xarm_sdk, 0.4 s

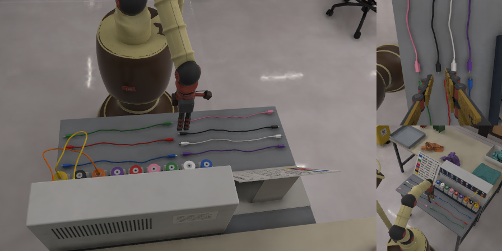R 473 278 810, 1 0 -100, 97 24 1, 27. Base. Camera 1243 291 1904, -57 1 -82, -10 99 8
arm.set_servo_cartesian([473.0, 278.4, 810.4, 179.5, 0.0, 103.6])
arm.set_gripper_position(173)
base.move(0.0, 0.0, 0.0)

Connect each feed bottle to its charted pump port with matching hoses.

arm.set_servo_cartesian([466.9, 296.2, 759.3, 180.0, -0.7, 103.2])
base.move(0.2, 0.1, 0.0)
